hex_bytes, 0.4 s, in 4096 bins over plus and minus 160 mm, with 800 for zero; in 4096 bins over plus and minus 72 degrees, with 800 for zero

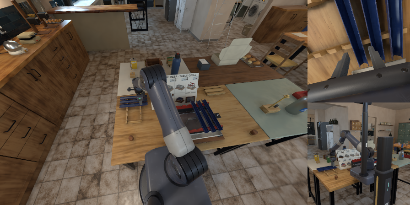R -116 722 573, 0 100 0, -12 0 99, 46. Base. Head -8 52. Camera 793, 0 79 61, 100 0 0

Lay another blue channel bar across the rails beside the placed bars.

A967EF88C8037FE801A5C800800800800800
